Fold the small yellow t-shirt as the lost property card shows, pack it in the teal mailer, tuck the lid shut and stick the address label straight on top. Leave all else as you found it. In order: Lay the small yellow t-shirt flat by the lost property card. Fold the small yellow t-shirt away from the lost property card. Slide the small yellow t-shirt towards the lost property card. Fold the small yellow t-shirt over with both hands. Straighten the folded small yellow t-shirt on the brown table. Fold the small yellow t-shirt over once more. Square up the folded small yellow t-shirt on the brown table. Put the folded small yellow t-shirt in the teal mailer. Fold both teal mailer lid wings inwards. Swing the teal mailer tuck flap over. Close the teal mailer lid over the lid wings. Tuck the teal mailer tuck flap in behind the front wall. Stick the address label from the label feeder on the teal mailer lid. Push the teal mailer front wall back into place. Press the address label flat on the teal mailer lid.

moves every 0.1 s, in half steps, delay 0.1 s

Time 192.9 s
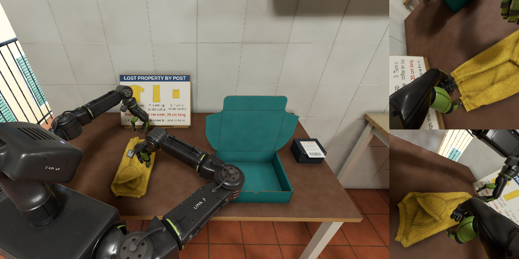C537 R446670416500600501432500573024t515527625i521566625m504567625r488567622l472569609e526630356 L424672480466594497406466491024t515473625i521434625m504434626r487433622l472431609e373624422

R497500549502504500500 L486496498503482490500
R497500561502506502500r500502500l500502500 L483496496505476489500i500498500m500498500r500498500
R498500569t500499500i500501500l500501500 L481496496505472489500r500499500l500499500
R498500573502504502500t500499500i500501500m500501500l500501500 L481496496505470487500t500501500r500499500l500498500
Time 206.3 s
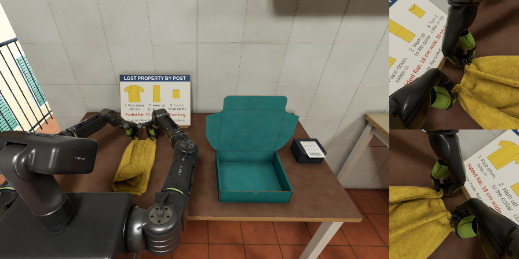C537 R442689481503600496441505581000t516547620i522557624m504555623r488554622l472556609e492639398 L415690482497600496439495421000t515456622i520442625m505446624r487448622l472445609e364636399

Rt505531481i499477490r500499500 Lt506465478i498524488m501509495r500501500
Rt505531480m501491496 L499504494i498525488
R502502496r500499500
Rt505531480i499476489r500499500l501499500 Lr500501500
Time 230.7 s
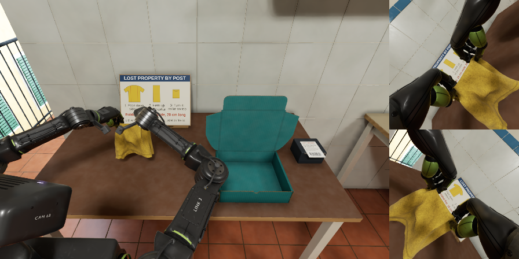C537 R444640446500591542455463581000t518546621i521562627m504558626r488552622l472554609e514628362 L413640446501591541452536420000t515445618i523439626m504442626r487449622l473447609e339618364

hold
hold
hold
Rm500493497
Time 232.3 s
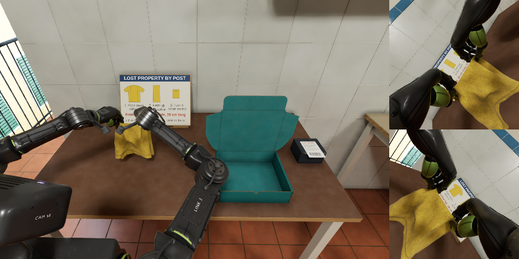C537 R444640446500591542454463581000t517546622i520562627m504558626r488552622l473553609e514628362 L413640446500591542452537420000t515445618i523439626m504442626r487449622l473447609e339618364

Rt502525486i499476490m500489494
Rt500519490i498479492m501491495
Rt499513494i498483494m501493497
hold
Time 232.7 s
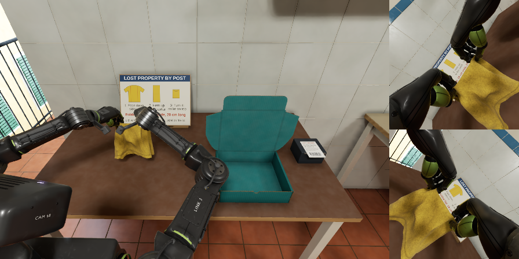C537 R444640446500591542454463581000t518546622i522562627m504558626r488552622l473553609e514628362 L413640446500591542452537420000t515445618i523439626m504442626r487449622l473447609e339618364

Ri498483494
hold
hold
hold
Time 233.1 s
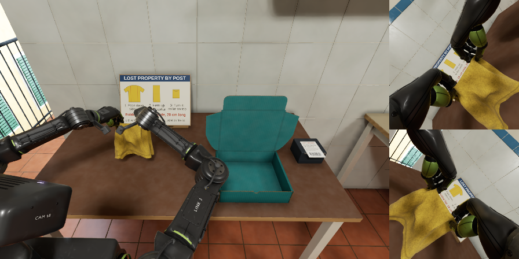C537 R444640446500591542454463581000t518546622i522562627m504558626r488552622l473553609e514628362 L413640446500591542452537420000t515445618i523439626m504442626r487449622l473447609e339618364

hold
hold
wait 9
R501498508506500499500 L499498508506500501500
R500498518514500498500 L498498518512500501500
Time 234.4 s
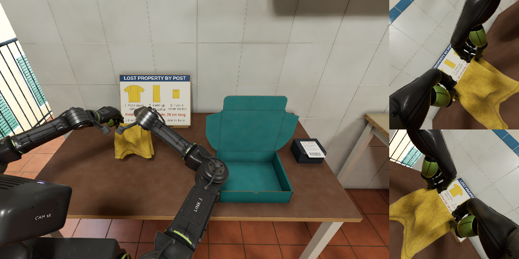C537 R444640446500591542454463581000t518546622i521562627m504558626r488552622l473553609e514628362 L413640446500591542452537420000t515445618i523439626m504442626r487449622l473447609e339618364

R499500530520500500500t500515493i499482493m501492496e496508502 L499500528520500500500
R500500538524500499500t501519490i499479492m501491495 L500498536526500499500
R500500538528500499500t501523488i498477491m501490495 L500500538528500499500
R500502538530500499500t502527484i498475489m501488494 L500500536530500499500
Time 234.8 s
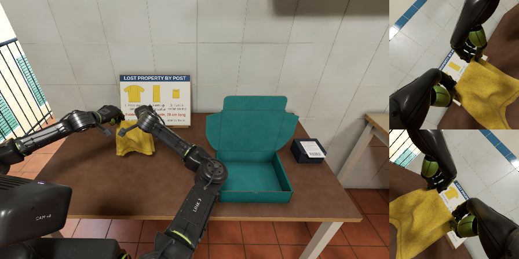C537 R444640452501584554454453575000t518546622i522562627m504558626r488552622l473553609e513630362 L413640453500585553452547426000t515445618i523439626m504442626r487449622l473447609e339621365

R500504538530500501500t502530482i498472488m501487494 L500502536530500499500
R502506536530502501500t504533478i501470486m500486493 L500504536530500499500
R504510534530502499500i503471487 L500508534532500498500
R502512532530500499500 L500510532530500499500e515550504
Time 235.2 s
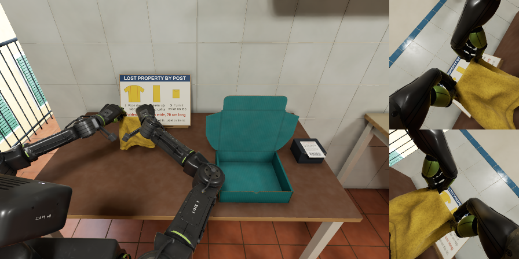C537 R444641462501571570454438563000t519547621i519562627m504557626r488552622l473553609e511637363 L413641462501572570452561437000t515445618i523439626m504442626r487449622l473447609e341629366

R501510524524500499500i498470486r500499500 L501510524524500499500e512538503
R502506514516500500500l500499500 L500506514516500500500e513526505
Rt501530481i498471487m503488494 L500502504
Rt500524487i499475490m502491496 L500496500504500500500
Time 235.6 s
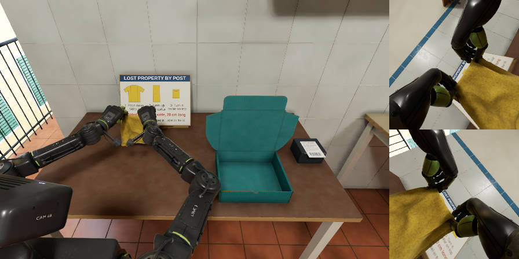C537 R444643468502559581454429553000t520548621i521562627m502556625r488551622l473553609e509645363 L413643468501559580452571448000t515445618i523439626m504442626r487449622l473447609e343637367

R500496498t499517492i500479493m502493497
Rt498512495i500482494m500494497
hold
Rt497514494
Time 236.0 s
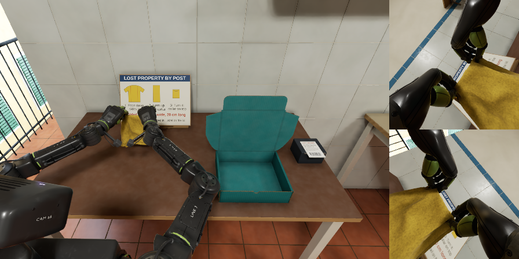C537 R444643468501557582454428551000t521546622i522562627m504556626r488551622l473552609e508646363 L413643468501557582452572450000t515445618i523439626m504442626r487449622l473447609e343638367

hold
hold
hold
hold
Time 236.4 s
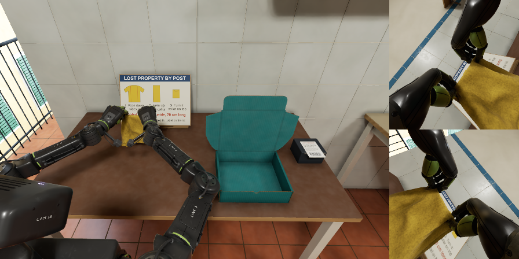C537 R444643468501558582454428551000t520546622i522562627m503556626r488551622l473552609e508646363 L413643468501557582452572450000t515445618i523439626m504442626r487449622l473447609e343638367

hold
hold
hold
hold
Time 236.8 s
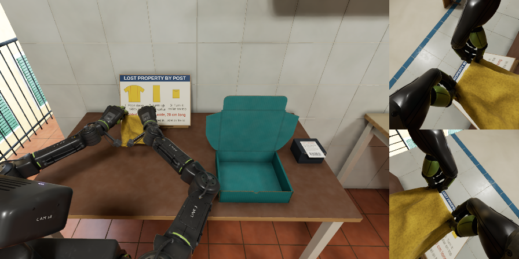C537 R444643468501558582454428551000t520546622i522562627m503556626r488551622l473552609e508646363 L413643468501557582452572450000t515445618i523439626m504442626r487449622l473447609e343638367

hold
hold
hold
hold
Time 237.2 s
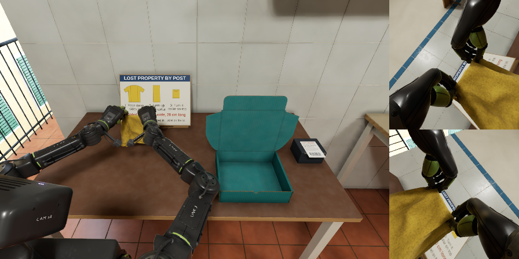C537 R444643468501558582454428551000t520546622i522562627m503556626r488551622l473552609e508646363 L413643468501557582452572450000t515445618i523439626m504442626r487449622l473447609e343638367

hold
hold
hold
hold
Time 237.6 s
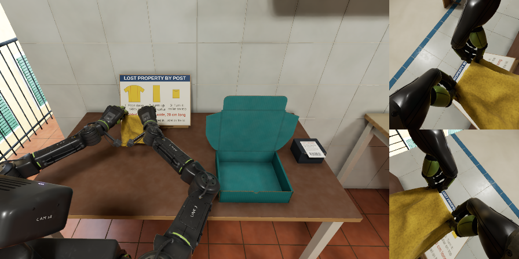C537 R444643468501558582454428551000t520546622i522562627m503556626r488551622l473552609e508646363 L413643468501557582452572450000t515445618i523439626m504442626r487449622l473447609e343638367

hold
hold
hold
R501506490 L499506490498498500500
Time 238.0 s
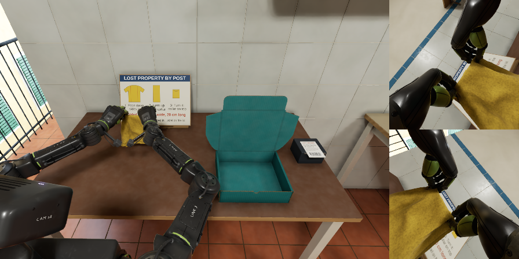C537 R444643468501558582454428551000t520546622i522562627m503556626r488551622l473552609e508646363 L413643468501557582452572450000t515445618i523439626m504442626r487449622l473447609e343638367

R500514482498500500500 L500514480
R499520474496500500500 L499520472496500500500
R498522468496500500500 L500522468496500498500
R498524462496500500500 L500524464496500498500
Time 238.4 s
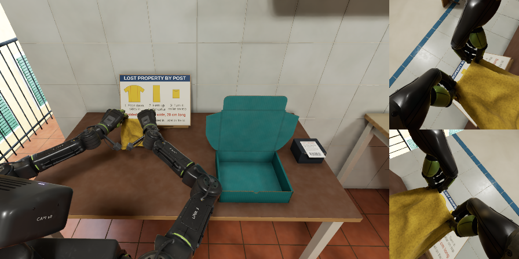C537 R444647464501559581454429553000t520546622i522562627m503556626r488551622l473552609e510648362 L413646464501559581452571448000t515445618i523439626m504442626r487449622l473447609e341639366

R498524460494500499500e517510486 L500524460494500501500e483506490
R499522456e519508486 L501522456494500501500e480504486
R499518454496500500500t498516492i498481493m501493496e519512486 L501518454e480506486
R499520454t497514494i498482494m501493497e519516486 L501522452496500500500e481514488
